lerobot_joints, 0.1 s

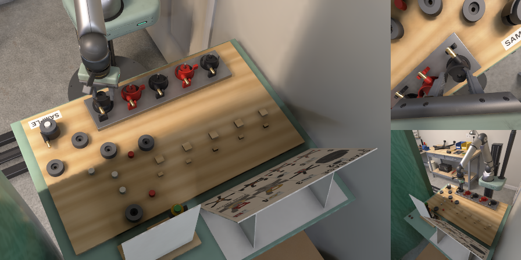R joints 29 19 8 114 -4 47 17, 455 -162 879, 0 0 -100, -58 -81 0, 43. Torso joints 423. Camera 1214 -358 1988, -41 30 -86, 49 87 7
{"j1.pos": 28.5, "j2.pos": 18.9, "j3.pos": 8.4, "j4.pos": 114.5, "j5.pos": -3.7, "j6.pos": 47.0, "j7.pos": 17.4, "grip.pos": 39, "t1.pos": 422.9}

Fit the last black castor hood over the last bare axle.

{"j1.pos": 28.4, "j2.pos": 19.3, "j3.pos": 8.3, "j4.pos": 114.8, "j5.pos": -3.7, "j6.pos": 46.2, "j7.pos": 17.5, "grip.pos": 28, "t1.pos": 423.0}
